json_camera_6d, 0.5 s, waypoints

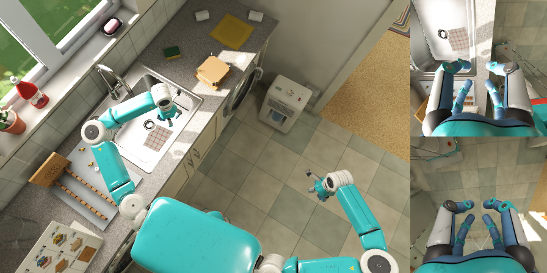R 485 232 1189, 2 35 94, 99 -12 2, 26, tips 0 -20 123, 20 0 123, 0 20 123, -20 0 123. L -157 -83 1243, 3 34 94, 98 -20 4, 40, tips 0 27 123, 27 0 124, 0 -27 123, -26 0 123. Base. Camera 1438, -3 -35 -93
{"right": {"position": [0.485, 0.232, 1.189], "rotation": [-0.120, -0.930, 0.347, 0.992, -0.121, 0.019], "gripper": 0.026, "thumb": [0.000, -0.020, 0.123], "index": [0.020, 0.000, 0.123], "middle": [0.000, 0.020, 0.123], "ring": [-0.020, 0.000, 0.123]}, "left": {"position": [-0.157, -0.083, 1.243], "rotation": [-0.200, -0.919, 0.340, 0.979, -0.199, 0.039], "gripper": 0.040, "thumb": [0.000, 0.027, 0.123], "index": [0.027, 0.000, 0.124], "middle": [0.000, -0.027, 0.123], "ring": [-0.026, 0.000, 0.123]}, "base": [0.000, 0.000, 0.000]}

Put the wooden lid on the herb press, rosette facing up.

{"right": {"position": [0.485, 0.228, 1.191], "rotation": [-0.121, -0.929, 0.349, 0.992, -0.122, 0.019], "gripper": 0.027, "thumb": [0.000, -0.020, 0.123], "index": [0.020, 0.000, 0.123], "middle": [0.000, 0.020, 0.123], "ring": [-0.020, 0.000, 0.123]}, "left": {"position": [-0.358, -0.060, 1.242], "rotation": [-0.199, -0.918, 0.343, 0.979, -0.197, 0.042], "gripper": 0.040, "thumb": [0.000, 0.027, 0.123], "index": [0.027, 0.000, 0.123], "middle": [0.000, -0.027, 0.123], "ring": [-0.026, 0.000, 0.123]}, "base": [-0.001, 0.000, -0.001]}
